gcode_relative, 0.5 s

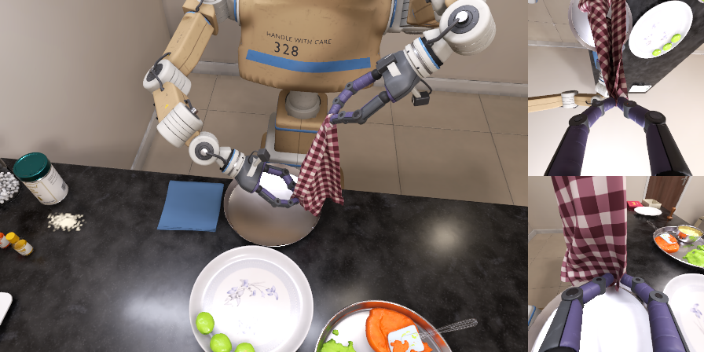R 532 -7 121, 12 87 -47, 99 -14 -1, 7, tips 0 -11 146, 0 13 147. L 518 54 378, 13 -71 -70, 99 15 3, 0, tips 0 8 148, 0 -8 148. Camera 1024 -19 867, -58 -7 -81, -11 99 0

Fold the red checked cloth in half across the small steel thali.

T1 G91 G1 X3.5 Y-0.3 Z0.4 A0.0 B0.0 C0.0 S0.3
T1 M100 (thumb) 0.0 8.7 -0.6
T1 M100 (index) 0.0 -9.6 0.2
